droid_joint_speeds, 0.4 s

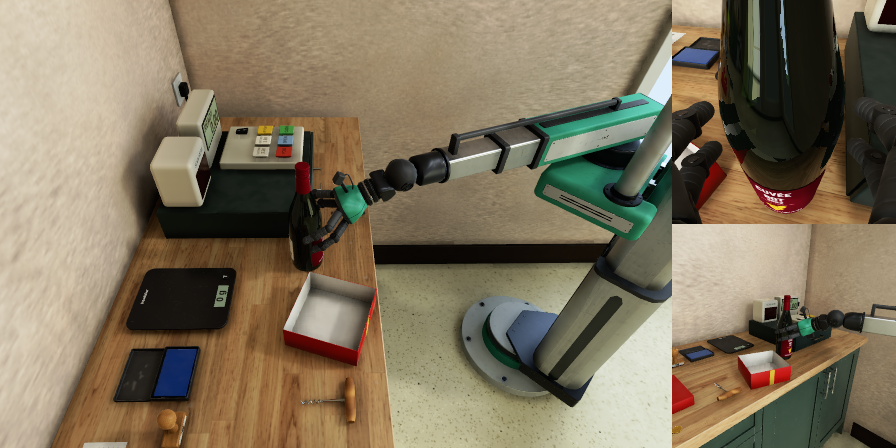R joints -65 83 127 -14 -26 105, 452 818 127, 47 77 -42, 85 -52 0, 108, tips 18 -62 147, 18 62 147, -18 62 147, -18 -62 147. Torso joints 812. Camera -72 1272 811, 49 -52 -70, -72 -69 1

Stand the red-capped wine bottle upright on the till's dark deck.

[0.00, 0.000, 0.000, 0.00, 0.00, 0.00, 0.22, 0.000, 0.010, 0.000, 0.000, -0.015, 0.002, 0.000, -0.016, 0.000, 0.000, 0.018, -0.001, 0.000]
